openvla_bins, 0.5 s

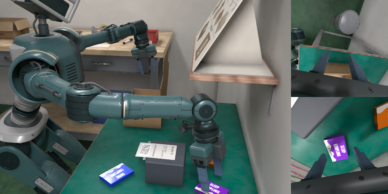R 182 223 810, 18 94 28, 62 -33 72, 70. L 14 -126 1420, 22 91 35, 96 -15 -22, 50. Base. Camera 568, -1 -92 -39

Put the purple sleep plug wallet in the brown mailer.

126 149 133 126 129 129 155 128 128 128 128 128 128 116 128 128 128
